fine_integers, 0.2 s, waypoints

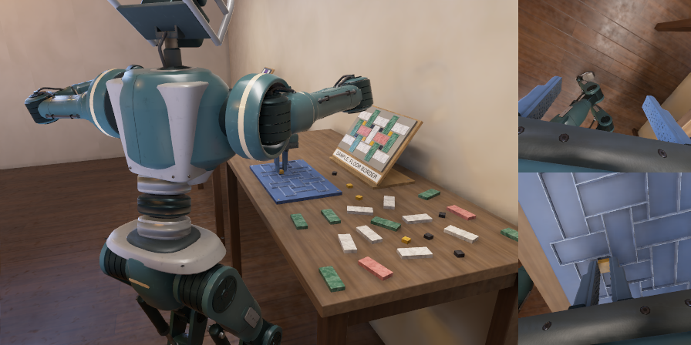R 455 -53 40, 0 0 -100, 71 -71 0, 15. L 293 411 151, 0 0 -100, 86 -50 0, 110. Base. Camera -614 -585 485, 81 47 -36, 49 -87 -3
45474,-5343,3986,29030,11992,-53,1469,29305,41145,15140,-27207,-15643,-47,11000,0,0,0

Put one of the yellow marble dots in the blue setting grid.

45444,-5440,3386,29015,11978,-9,0,29301,41143,15140,-27205,-15642,-46,11000,-7,6,0
